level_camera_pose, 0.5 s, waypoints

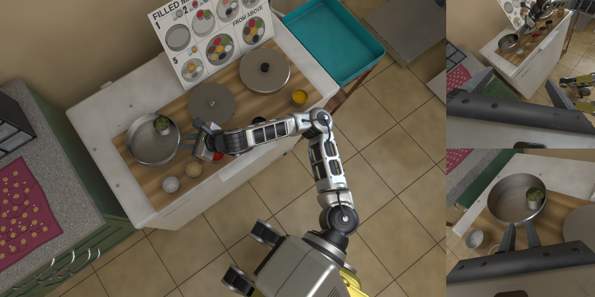R -125 938 293, -74 65 19, 26 2 97, 22. L -181 751 -185, 4 52 85, 85 43 -31, 110. Base. Camera 1888, 0 96 28, 100 0 0
R469734323426565519526502597022 L455688204504552585585543469110 B500500500

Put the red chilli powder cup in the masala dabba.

R491738311426565517523500597022
